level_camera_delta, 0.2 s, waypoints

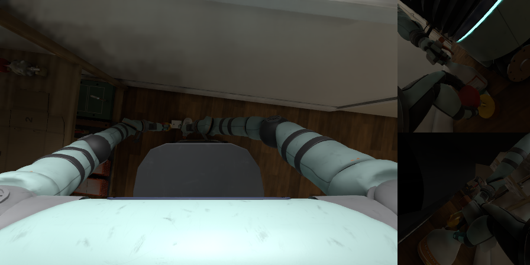R -65 822 7, -11 99 1, -99 -11 -2, 10, tips 14 27 104, 19 44 103, -2 56 104. L -212 876 20, 13 99 7, -99 13 -2, 44, tips 13 -11 105, 18 -68 105, 4 -68 105. Base. Head 0 62. Camera 1036, 0 100 -1, 100 0 0

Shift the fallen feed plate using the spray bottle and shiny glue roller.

R498498501501500501490t503530485i498494497m505483492 L501500500500500500485t503462488i499523495m500515496 B500500500
